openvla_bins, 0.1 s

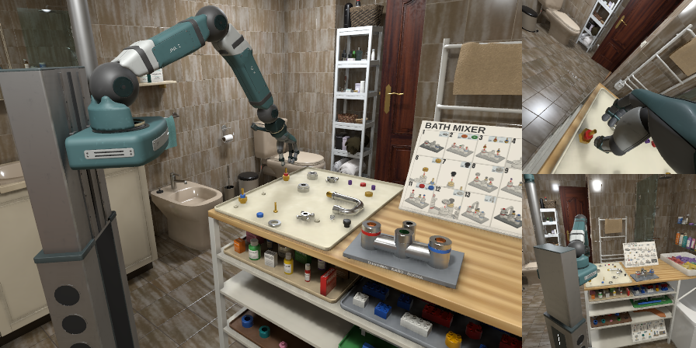R 104 -51 1392, 3 95 31, 73 -23 64, 29, tips 15 25 125, 24 69 126, 6 69 125. Base. Camera 1359, -4 -95 -31

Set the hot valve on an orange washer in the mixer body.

128 128 128 128 128 128 78 128 128 128 128 128 128 128 128 128 128 128 128
